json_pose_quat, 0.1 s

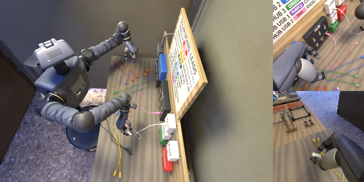R 544 -167 197, 59 -27 -76, -42 -91 0, 1, tips 17 36 124, 16 58 125, 7 46 63, -10 43 56, -22 42 50. L 388 284 363, -7 -25 -97, -96 27 0, 24, tips 15 -20 125, 16 -74 126, 6 -44 74, -10 -41 66, -21 -39 60. Base. Camera 640 -450 1116, -14 54 -83, 95 31 5
{"right": {"position": [0.544, -0.167, 0.197], "rotation": [0.074, 0.918, -0.201, 0.335], "gripper": 0.001, "thumb": [0.017, 0.036, 0.124], "index": [0.016, 0.058, 0.125], "middle": [0.007, 0.046, 0.063], "ring": [-0.010, 0.043, 0.056], "little": [-0.022, 0.042, 0.050]}, "left": {"position": [0.388, 0.284, 0.363], "rotation": [0.105, 0.600, -0.789, 0.078], "gripper": 0.024, "thumb": [0.015, -0.020, 0.125], "index": [0.016, -0.074, 0.126], "middle": [0.006, -0.044, 0.074], "ring": [-0.010, -0.041, 0.066], "little": [-0.021, -0.039, 0.060]}, "base": [0.000, 0.000, 0.000]}

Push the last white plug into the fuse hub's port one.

{"right": {"position": [0.544, -0.165, 0.198], "rotation": [0.075, 0.917, -0.201, 0.335], "gripper": 0.000, "thumb": [0.018, 0.047, 0.120], "index": [0.018, 0.046, 0.120], "little": [-0.021, 0.042, 0.050]}, "left": {"position": [0.386, 0.287, 0.363], "rotation": [0.105, 0.600, -0.789, 0.079], "thumb": [0.015, -0.019, 0.125], "ring": [-0.010, -0.041, 0.065]}, "base": [0.000, 0.000, 0.081]}
